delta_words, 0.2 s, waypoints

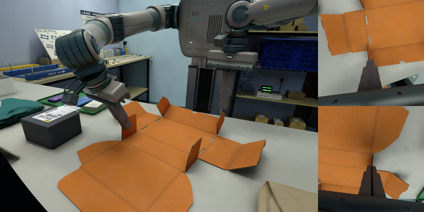R -97 261 496, 28 88 38, -80 0 60, 2. L 215 205 538, 0 100 -1, -80 0 60, 0. Base. Camera 311, 1 37 93, 100 -2 0

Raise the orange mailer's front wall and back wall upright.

R right 1 up 2 away 2 tipnear 3 tipleft 2 close 2 L right 6 down 8 away 4 tipaway 0 B500501500
